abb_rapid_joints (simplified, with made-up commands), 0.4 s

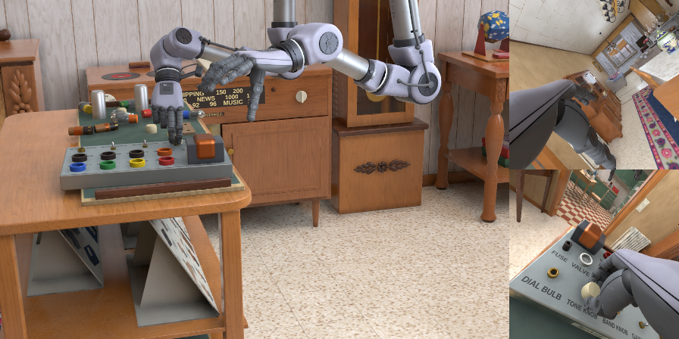R joints -3 -5 114 30 -93 -62, 393 -147 70, 2 1 -100, 39 92 2, 21, tips 14 29 124, 22 66 125, 5 64 125, -12 43 56, -28 41 50. L joints -17 3 135 0 -45 0, 455 282 250, 59 4 -80, -80 5 -59, 96, tips 15 12 123, 26 -105 124, 5 -106 125, -16 -106 122, -40 -102 103. Torso joints 609. Base. Camera 1085 1566 573, -45 -84 -31, -88 48 -2
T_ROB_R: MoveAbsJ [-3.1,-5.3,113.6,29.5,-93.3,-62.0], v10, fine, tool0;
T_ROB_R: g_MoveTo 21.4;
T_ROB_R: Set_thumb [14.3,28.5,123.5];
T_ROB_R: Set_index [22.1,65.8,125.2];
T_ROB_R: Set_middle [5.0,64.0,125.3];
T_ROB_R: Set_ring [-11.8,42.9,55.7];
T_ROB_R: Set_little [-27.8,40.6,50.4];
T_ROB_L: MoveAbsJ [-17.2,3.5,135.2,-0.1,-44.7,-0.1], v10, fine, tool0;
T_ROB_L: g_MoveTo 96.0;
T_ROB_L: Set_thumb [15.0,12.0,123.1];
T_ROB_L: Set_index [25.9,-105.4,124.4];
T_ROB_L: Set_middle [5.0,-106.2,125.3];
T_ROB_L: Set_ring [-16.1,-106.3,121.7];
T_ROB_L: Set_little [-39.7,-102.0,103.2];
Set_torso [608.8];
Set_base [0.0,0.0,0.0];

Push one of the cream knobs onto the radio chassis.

T_ROB_R: MoveAbsJ [-3.2,-5.3,113.6,29.5,-93.1,-62.1], v10, fine, tool0;
T_ROB_R: g_MoveTo 23.9;
T_ROB_R: Set_thumb [14.3,27.3,123.6];
T_ROB_R: Set_index [22.2,66.9,125.2];
T_ROB_R: Set_middle [5.0,65.0,125.3];
T_ROB_R: Set_ring [-11.6,42.4,55.8];
T_ROB_R: Set_little [-27.6,40.7,50.3];
T_ROB_L: MoveAbsJ [-17.2,3.4,135.1,-0.1,-44.5,-0.1], v10, fine, tool0;
Set_base [0.0,0.1,0.0];
